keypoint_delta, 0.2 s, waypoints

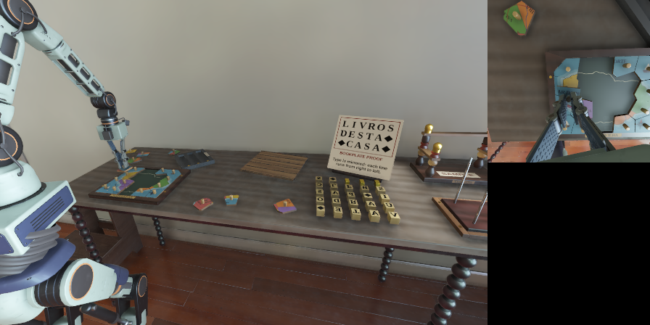R -576 402 946, -1 100 0, 100 1 -3, 11. Base. Camera 488, -3 42 91, 100 7 0

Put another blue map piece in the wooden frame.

R587503533507501497498501504 B500500500
